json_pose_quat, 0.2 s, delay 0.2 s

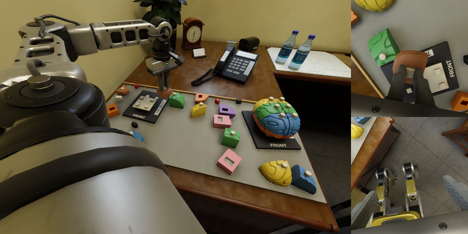R 299 -165 1103, 0 0 -100, 0 -100 0, 110. L 354 519 887, 0 0 -100, -100 -1 0, 15. Base. Head 54 45. Camera 87 66 1231, 41 58 -71, 81 -58 0
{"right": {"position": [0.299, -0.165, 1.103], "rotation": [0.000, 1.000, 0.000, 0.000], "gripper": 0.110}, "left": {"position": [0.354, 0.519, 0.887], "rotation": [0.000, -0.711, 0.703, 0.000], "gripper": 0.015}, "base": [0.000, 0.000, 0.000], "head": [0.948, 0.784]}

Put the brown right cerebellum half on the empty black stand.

{"left": {"position": [0.348, 0.550, 0.893], "rotation": [0.000, -0.876, 0.483, -0.001], "gripper": 0.000}}
